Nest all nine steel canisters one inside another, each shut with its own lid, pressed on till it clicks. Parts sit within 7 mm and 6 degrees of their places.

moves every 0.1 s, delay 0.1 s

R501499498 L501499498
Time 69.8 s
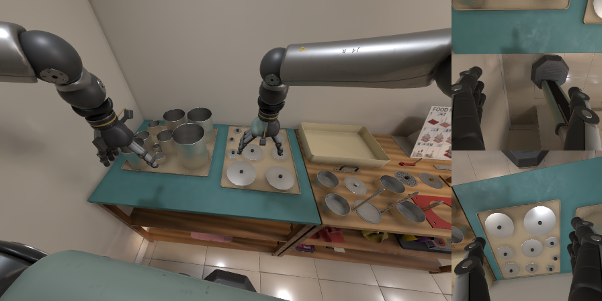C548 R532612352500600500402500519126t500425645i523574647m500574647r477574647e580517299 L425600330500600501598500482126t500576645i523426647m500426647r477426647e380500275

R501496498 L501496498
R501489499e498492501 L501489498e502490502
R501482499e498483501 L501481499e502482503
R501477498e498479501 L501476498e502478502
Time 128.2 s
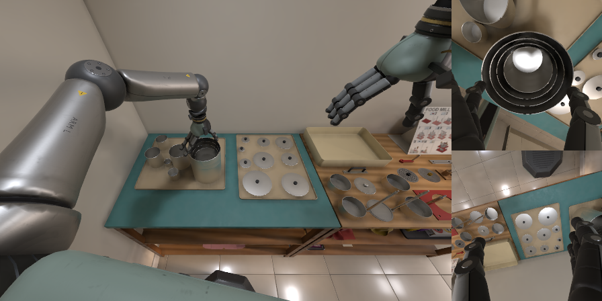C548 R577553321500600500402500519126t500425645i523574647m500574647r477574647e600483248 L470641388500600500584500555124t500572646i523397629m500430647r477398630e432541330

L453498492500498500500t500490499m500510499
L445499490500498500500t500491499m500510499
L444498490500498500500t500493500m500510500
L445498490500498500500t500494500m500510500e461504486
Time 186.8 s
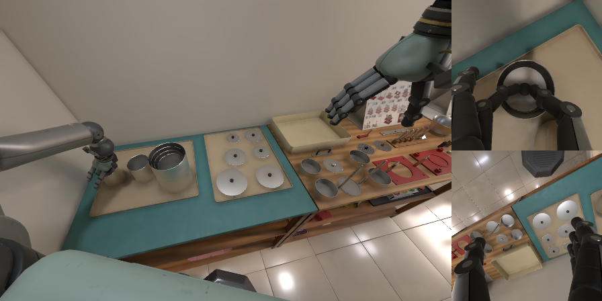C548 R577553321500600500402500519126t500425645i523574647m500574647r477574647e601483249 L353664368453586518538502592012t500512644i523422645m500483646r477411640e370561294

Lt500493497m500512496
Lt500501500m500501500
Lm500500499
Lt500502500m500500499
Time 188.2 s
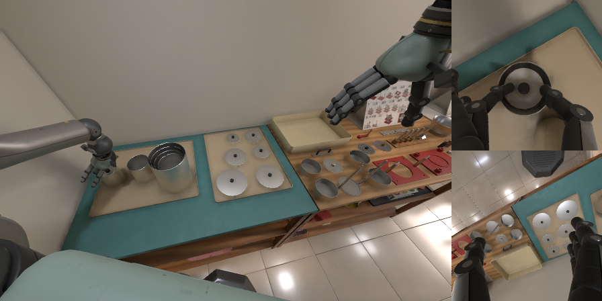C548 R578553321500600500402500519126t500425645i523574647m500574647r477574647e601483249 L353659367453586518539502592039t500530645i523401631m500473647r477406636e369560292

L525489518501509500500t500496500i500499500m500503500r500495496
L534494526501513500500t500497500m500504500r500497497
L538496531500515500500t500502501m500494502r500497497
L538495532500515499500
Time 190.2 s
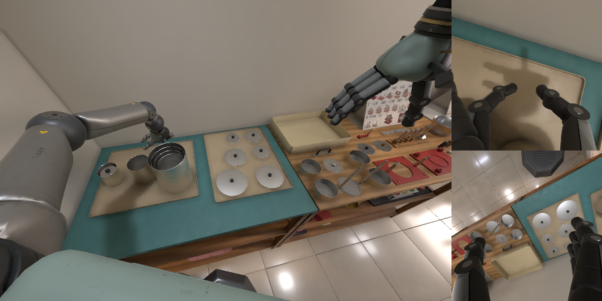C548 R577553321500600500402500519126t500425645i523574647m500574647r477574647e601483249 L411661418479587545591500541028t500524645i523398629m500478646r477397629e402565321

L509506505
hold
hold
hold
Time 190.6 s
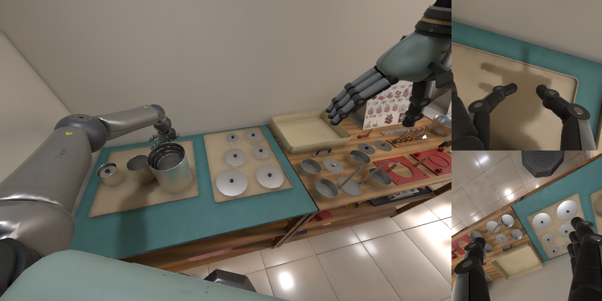C548 R577553321500600500402500519126t500425645i523574647m500574647r477574647e601483248 L416665421479586546591500540028t500524645i523398629m500478646r477397629e409568324

hold
L501499499500501500500
B502497499
L500498498 B507489494
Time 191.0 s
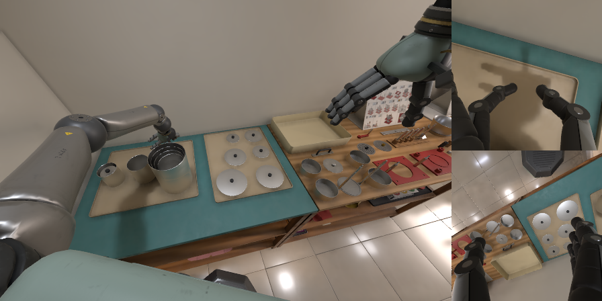C548 R577553321500600500402500519126t500425645i523574647m500574647r477574647e601483248 L416665422480586546592500540028t500524645i523398629m500478646r477397629e409568324

B513478487
B520467481
B525457477
B529451473
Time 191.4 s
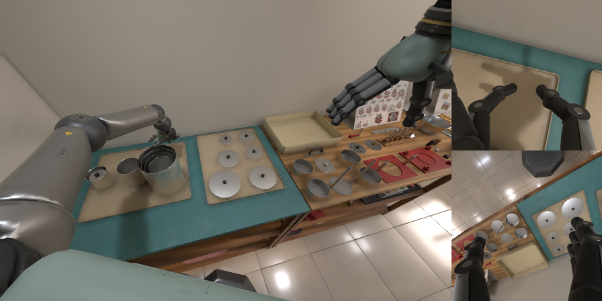C548 R579552321501600500402501519126t500425645i523574647m500574647r477574647e604483249 L418665422481587546592499540028t500524645i523398629m500478646r477397629e413569325

B530447471
B530448471
B529450472
B525457475
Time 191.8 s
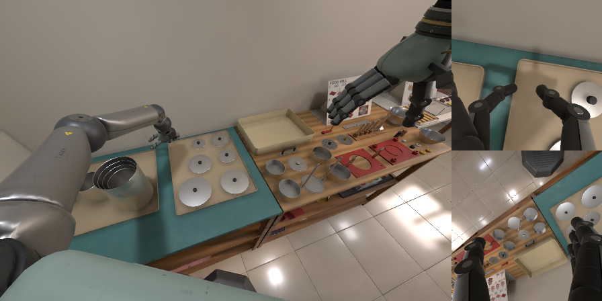C548 R577553321500600500402500519126t500425645i523574647m500574647r477574647e600483248 L416665421480586546592500540028t500524645i523398629m500478646r477397629e408568323

B520464479
B515475486
B508487492
hold
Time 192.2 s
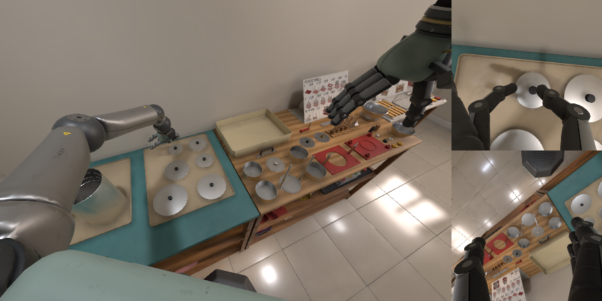C548 R577553320500600500402500519126t500425645i523574647m500574647r477574647e599482247 L415664421479586546592501540028t500524645i523398629m500478646r477397629e406568323

hold
hold
hold
hold
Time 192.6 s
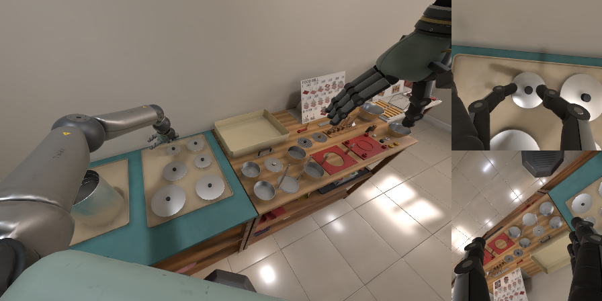C548 R577552321501600500402501519126t500425645i523574647m500574647r477574647e602483248 L416665421480586546592500540028t500524645i523398629m500478646r477397629e410568324

hold
hold
hold
hold
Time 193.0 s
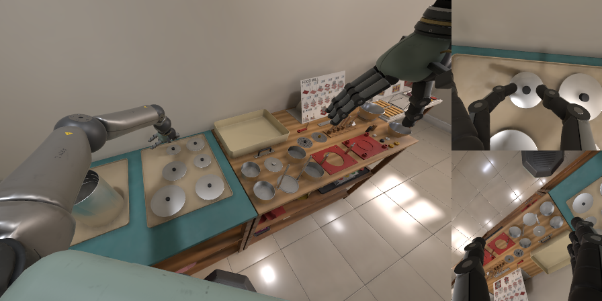C548 R577553321500600500402500519126t500425645i523574647m500574647r477574647e600483248 L416665421480586546592500540028t500524645i523398629m500478646r477397629e409568324

hold
L502512497
L505525497
L505531496
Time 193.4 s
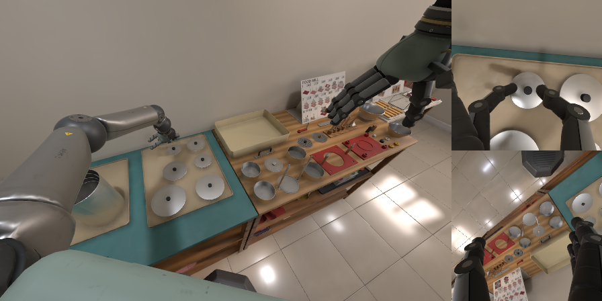C548 R577553321500600500402500519126t500425645i523574647m500574647r477574647e601483249 L416667422480586546592500540028t500524645i523398629m500478646r477397629e410570324

L504529497
L501522497
L500513497t500499500m500501500
L500506497t500496500m500505500
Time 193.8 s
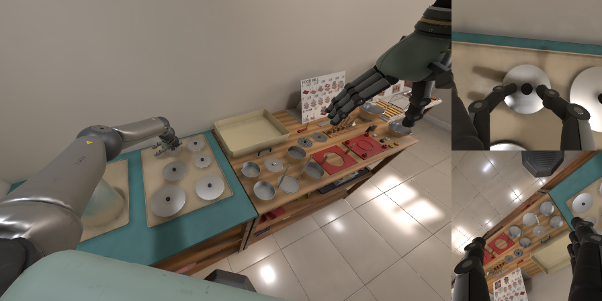C548 R577553321500600500402500519126t500425645i523574647m500574647r477574647e600483248 L417679421480587546592500540028t500524645i523398629m500478646r477397629e416578324

hold
L500500499t500496500m500505500
Lt500496500m500505500
Lt500496500m500505500
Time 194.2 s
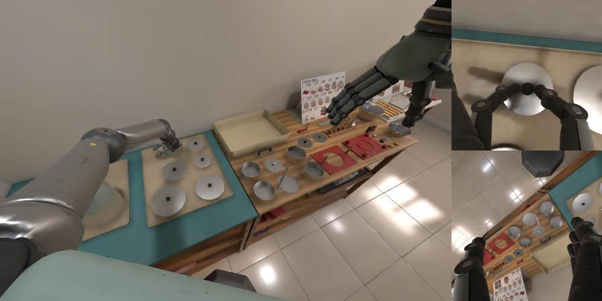C548 R577553321500600500402500519126t500425645i523574647m500574647r477574647e601483249 L417681421480586546592500540021t500521645i523398629m500482646r477397629e417579324

Lt500496500m500505500
Lt500496500m500500499
Lt500496499i500501501m500508497r500501501
L499498498t500485494i500505504m500524489r500505504
L499488498t500476488i500506505m500537479r500506505
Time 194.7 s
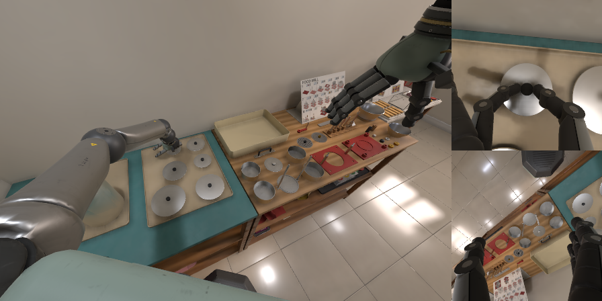C548 R577553321500600500402500519126t500425645i523574647m500574647r477574647e601483249 L417681421480586546592500540016t500518645i523398629m500484646r477398629e417579324

L497477498500499500500t500476488i500506505m500535479r500506505
L488476494500498500500t500482491i500506505m500526486r500506505
L477483487500497500500t500488495i500506505m500518492r500507505
L465485483500496500500t500489496i500507505m500517493r500507505
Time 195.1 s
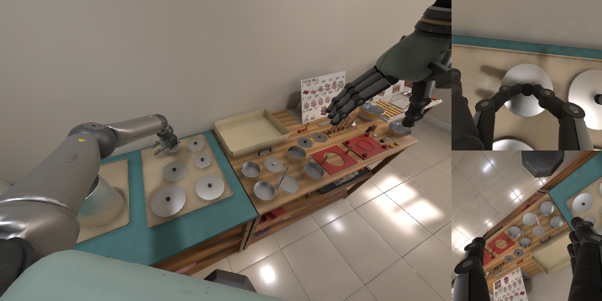C548 R577553321500600500402500519126t500425645i523574647m500574647r477574647e601483248 L415675420479586546591500541013t500517644i523404635m500487646r477404635e411574323

L457484481500496500500i500507504r500507504
L453483480500495500500i500504503m500518492r500507504
L454484480500495500500i500505503r500507504
L455483480500495499500t500488495r500507504
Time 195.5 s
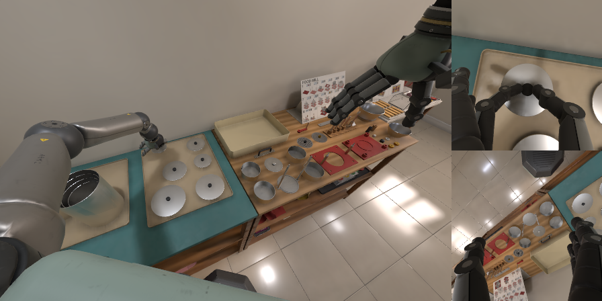C548 R577553321500600500402500519126t500425645i523574647m500574647r477574647e601483248 L397668412476586545588500547013t500517644i523412640m500486646r477413641e396568317

L456483479500495500500i500501501r500506503
L456483479500495500500i500501500
L455484479499495500500
L454483480500495500500i500500499r500502501
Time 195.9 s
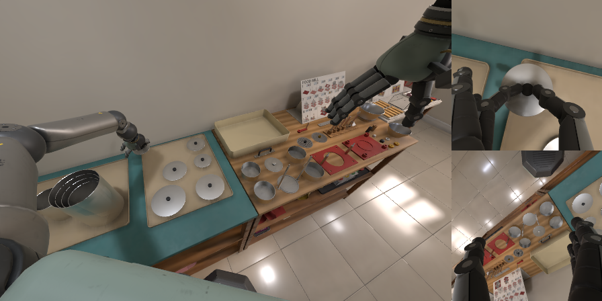C548 R577553321500600500402500519126t500425645i523574647m500574647r477574647e601483249 L377662404473586543584500554013t500517644i523415642m500486646r477420644e382563308

L455483480500495500500i500503501
L455483479500495500500i500505502
L455483480500495500500
L455483480500496501500i500504502
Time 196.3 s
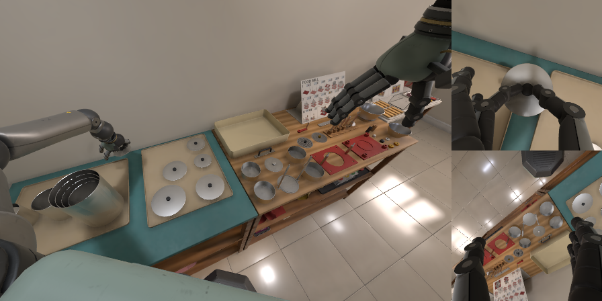C548 R578553321500600500402500519126t500425645i523574647m500574647r477574647e601483249 L357655395471587540580499560013t500517644i523418643m500486646r477422645e373560298

L457484481500496501500
L464486483
L475489487
L486493492
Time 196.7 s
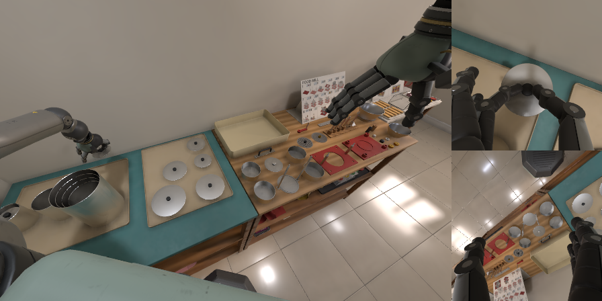C548 R578553321500600500402500519126t500425645i523574647m500574647r477574647e601483249 L338649387468587538577500564013t500517644i523422645m500486646r477422645e368558290

hold
hold
hold
hold
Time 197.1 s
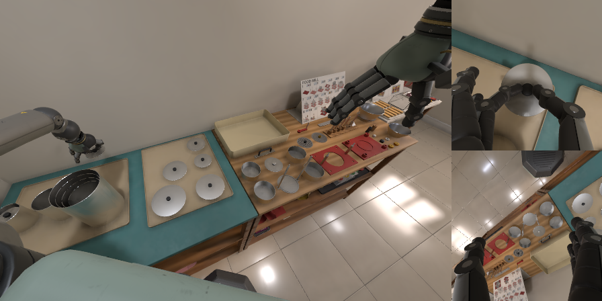C548 R578553321500600500402500519126t500425645i523574647m500574647r477574647e601483249 L334648386468587538577500564013t500517644i523422645m500486646r477422645e367557289

hold
B500500504
B498502517
B495504534
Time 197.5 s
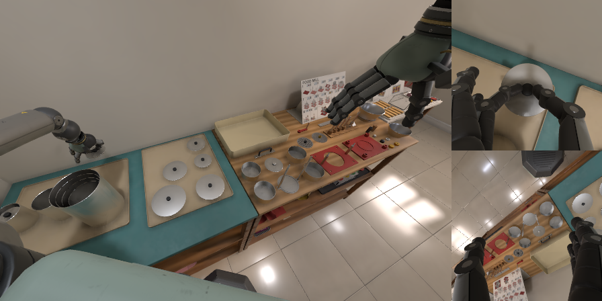C548 R578553321500600500402500519126t500425645i523574647m500574647r477574647e601483249 L335648386468587538577500564013t500517644i523422645m500486646r477422645e367557289

B493505549
B492506559
B492506564
B492506562
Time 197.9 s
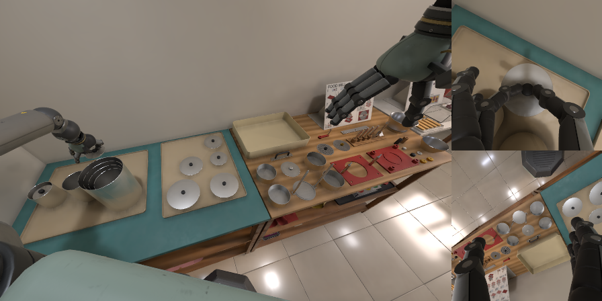C548 R577553321500600500402500519126t500425645i523574647m500574647r477574647e601483248 L334648385468587538577500564013t500517644i523422645m500486646r477422645e366557288

L503498500 B492506556
R505501499 B494505544
B497502528
hold
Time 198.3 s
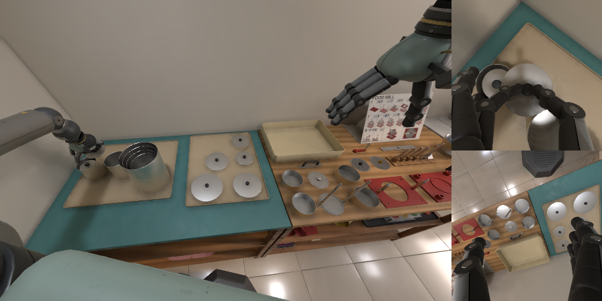C548 R578553321501600500402501519126t500425645i523574647m500574647r477574647e602483249 L335648386468587538577500564013t500517644i523422645m500486646r477422645e368557289

hold
hold
hold
hold
